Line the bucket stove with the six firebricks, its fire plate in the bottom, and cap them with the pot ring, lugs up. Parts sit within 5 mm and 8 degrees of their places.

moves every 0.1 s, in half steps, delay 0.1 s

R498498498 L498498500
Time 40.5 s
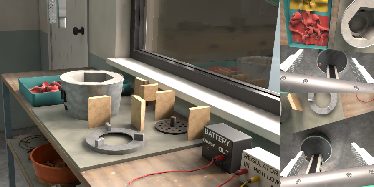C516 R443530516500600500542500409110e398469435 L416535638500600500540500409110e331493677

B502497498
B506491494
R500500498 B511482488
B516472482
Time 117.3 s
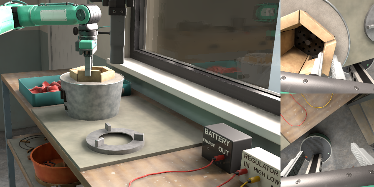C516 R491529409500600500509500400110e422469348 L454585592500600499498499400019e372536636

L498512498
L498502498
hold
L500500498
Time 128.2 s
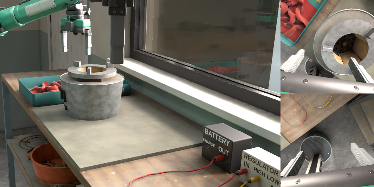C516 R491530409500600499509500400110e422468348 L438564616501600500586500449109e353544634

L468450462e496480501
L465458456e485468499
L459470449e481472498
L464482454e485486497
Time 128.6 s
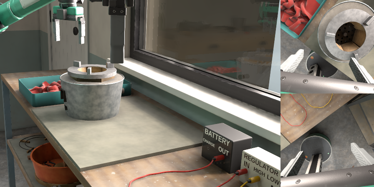C516 R491529409500600499509499400110e422468348 L432554608501600501586500448109e350539633

L475492468e491494498
L486496482
hold
hold
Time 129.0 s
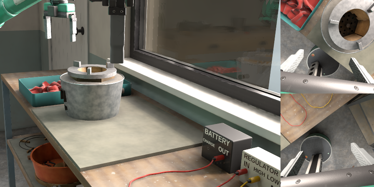C516 R491529409500600500509500400110e422468348 L427553602501600501586500448109e349539633

L498498498
hold
hold
hold
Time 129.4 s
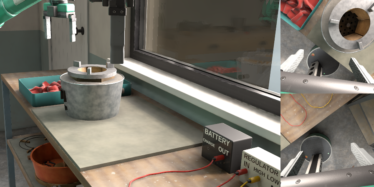C516 R491530409500600500509500400110e422468348 L427553602501600500586500448109e349539633

hold
hold
hold
hold
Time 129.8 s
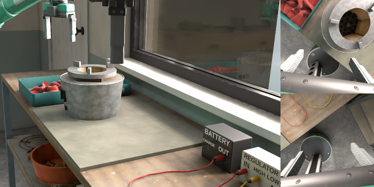C516 R491530409500600500509500400110e422468348 L427553602501600500586500448109e349539633

done
